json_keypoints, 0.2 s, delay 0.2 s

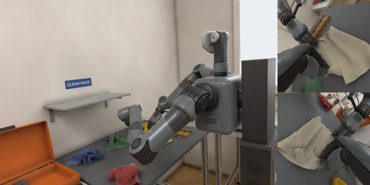R 519 -33 54, 23 -2 -97, -3 100 -2, 0, tips 18 45 121, 25 59 124, 6 55 124, -13 52 121. L 524 130 55, 23 -1 -97, 5 100 0, 0, tips 13 -41 124, 24 -49 124, 6 -52 125, -13 -48 121. Base. Camera -297 927 502, 69 -71 -13, -72 -69 -8
{"right": {"points": [492.0, -30.9, 170.6, 519.5, -43.0, 54.0, 518.8, -23.0, 53.5], "thumb": [17.8, 44.6, 120.6], "index": [24.6, 58.7, 124.5], "middle": [5.6, 55.0, 123.7], "ring": [-13.0, 52.3, 121.3]}, "left": {"points": [497.1, 131.5, 171.5, 524.9, 140.3, 54.6, 523.9, 120.3, 54.6], "thumb": [13.2, -41.1, 123.7], "index": [23.7, -49.4, 124.4], "middle": [5.6, -52.4, 125.0], "ring": [-12.6, -47.6, 121.4]}, "base": [0.0, 0.0, 0.000]}

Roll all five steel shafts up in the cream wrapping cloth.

{"right": {"points": [474.4, -30.8, 178.9, 512.3, -43.1, 65.2, 511.6, -23.1, 64.6], "thumb": [20.7, 65.8, 110.0], "index": [23.5, 40.6, 117.4], "middle": [5.6, 48.0, 120.7], "ring": [-13.1, 51.7, 121.2]}, "left": {"points": [479.6, 132.5, 179.8, 517.3, 141.0, 65.7, 516.3, 121.0, 65.7], "thumb": [21.1, -73.6, 106.9], "index": [21.8, -31.2, 115.1], "middle": [5.6, -41.4, 119.5], "ring": [-12.1, -47.6, 121.4]}}
